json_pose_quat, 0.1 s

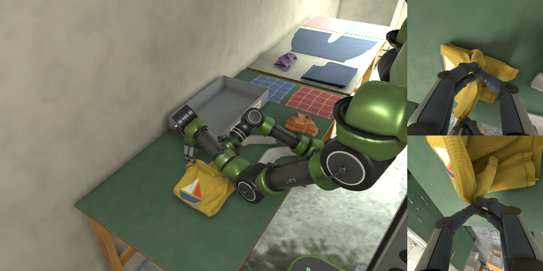R 513 84 128, 0 43 -90, -28 -87 -42, 0, tips 0 -3 144, 12 11 145, -12 10 146. L 672 85 122, 1 16 -99, 14 -98 -16, 0, tips 0 8 145, 12 -2 147, -12 -3 146. Base. Camera 38 804 1004, 49 -61 -62, -80 -59 -4
{"right": {"position": [0.513, 0.084, 0.128], "rotation": [0.220, -0.966, 0.136, 0.032], "gripper": 0.000, "thumb": [0.000, -0.003, 0.144], "index": [0.012, 0.011, 0.145], "middle": [-0.012, 0.010, 0.146]}, "left": {"position": [0.672, 0.085, 0.122], "rotation": [0.080, -0.994, -0.072, -0.010], "gripper": 0.000, "thumb": [0.000, 0.008, 0.145], "index": [0.012, -0.002, 0.147], "middle": [-0.012, -0.003, 0.146]}, "base": [0.000, 0.000, 0.000]}

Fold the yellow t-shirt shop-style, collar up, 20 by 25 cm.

{"right": {"position": [0.512, 0.071, 0.118], "rotation": [0.259, -0.956, 0.134, 0.036], "thumb": [0.000, 0.025, 0.126], "index": [0.012, -0.010, 0.135], "middle": [-0.012, -0.014, 0.134]}, "left": {"position": [0.669, 0.074, 0.113], "rotation": [0.149, -0.985, -0.079, -0.015], "thumb": [0.000, -0.021, 0.126], "index": [0.012, 0.022, 0.133], "middle": [-0.012, 0.018, 0.133]}, "base": [0.000, 0.000, -0.001]}
